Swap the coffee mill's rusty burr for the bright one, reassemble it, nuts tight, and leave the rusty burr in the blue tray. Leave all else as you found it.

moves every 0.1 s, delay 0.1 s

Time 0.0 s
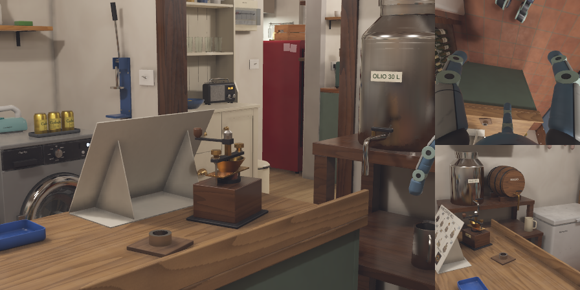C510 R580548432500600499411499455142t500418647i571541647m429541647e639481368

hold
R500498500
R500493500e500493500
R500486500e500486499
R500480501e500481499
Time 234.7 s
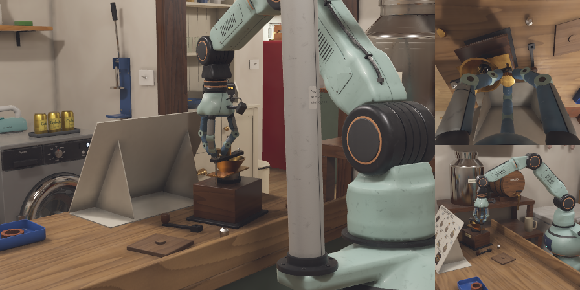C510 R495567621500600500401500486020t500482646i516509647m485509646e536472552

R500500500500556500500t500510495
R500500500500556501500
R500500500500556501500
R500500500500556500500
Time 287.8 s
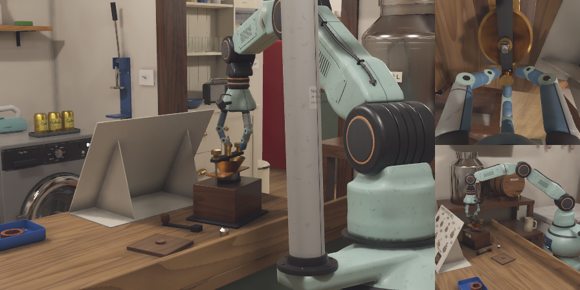C510 R510567647500600500445500583032t500476647i521512647m479512647e541486568

R500500500500444500500
R500500500500444499500
R500500500500444499500
R500500500500444499500
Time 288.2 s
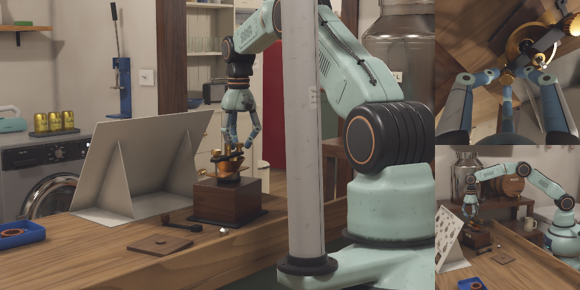C510 R510567647499600500401499513032t500476647i521512647m479512647e541486568

R500500500500443499500
R500500500500444500500
R500500500500444500500
R500499500500444499500
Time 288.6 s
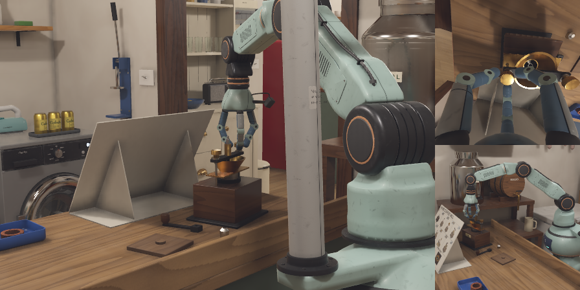C510 R510567647499600500424500435032t500476647i521512647m479512647e541486568

R500499500500448499500
R500500500500467500500
hold
R500500500
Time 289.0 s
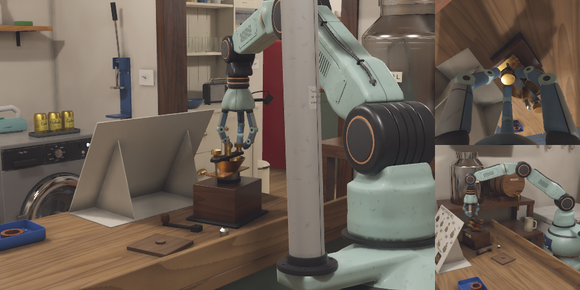C510 R510567647500600500485500401032t500476647i521512647m479512647e541486568

R500500500500500500500
hold
Rt500505500i496498500m505497500
hold
Rt500505500i495498500m505497500
Rt500505500i495497500m505498500
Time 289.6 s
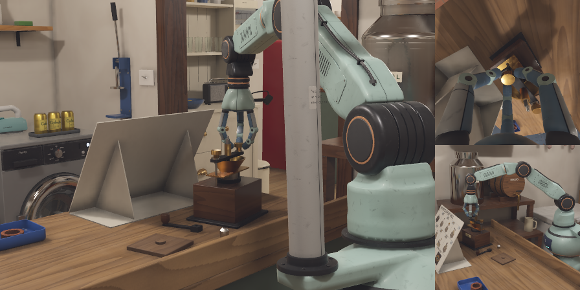C510 R510567647499600500486500401025t500480647i518511647m482510647e541486568

Rt500502499i497498498m503499498
Rt500505497i493496496m507496496
Rt500508496i489494494m511494494
Ri489493494m511494494
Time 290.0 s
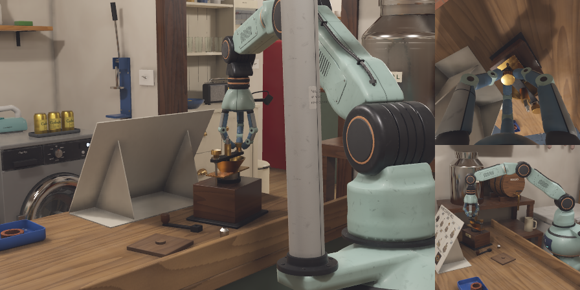C510 R510567647499600500486500401021t500482646i517510646m485508646e541486568

R500500500500504500500
R500500500500524500500i490494495m510495495
R500499500500545500500
R500499500500554500500t500508496i489495495m510494495
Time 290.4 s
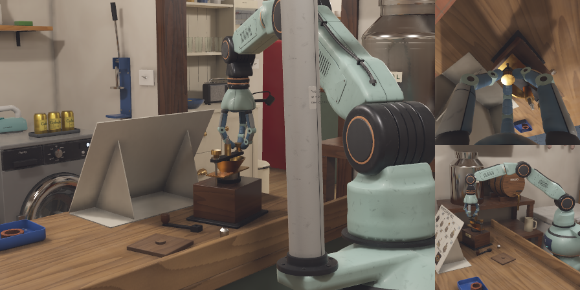C510 R510567647500600500462500408020t500482646i517509646m486508646e541486568

R500500500500556500500t500509496i487494494m511493494
R500500499500557501500t500511495i486493493m512492493
R499499499500557501500i485492493m513492493
R499499499500556500500
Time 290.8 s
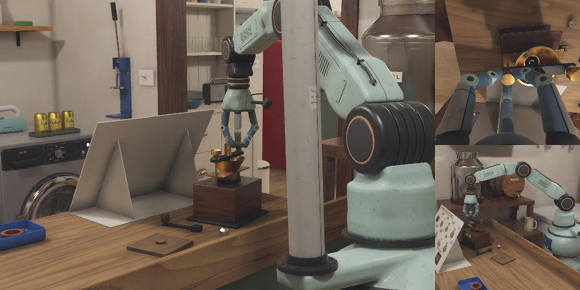C510 R510567647500600500406500467019t500482646i516509646m485508646e541486568

R499500499500556500500i486493493
R499500499500556501500
R499499499500557501500
R499499499500557501500
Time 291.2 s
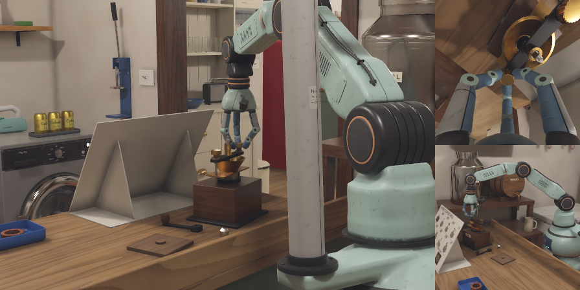C510 R510567647500600500413500549019t500482646i516509646m485508646e541486568

R498500499500557501500
R498500499500556500500
R498500500500556500500
R498500500501556501500
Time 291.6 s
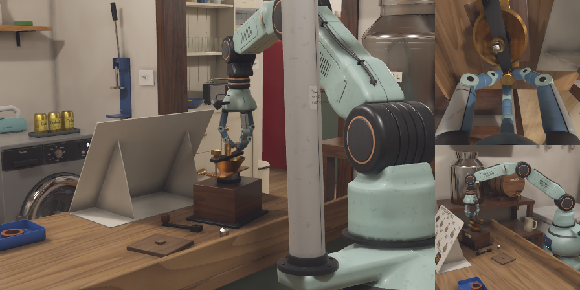C510 R510567647500600500480500598019t500482646i515509646m485508646e541486568

R498499500501557501500
R498499500500556501500
R498500500500556501500
R498500500500557500500
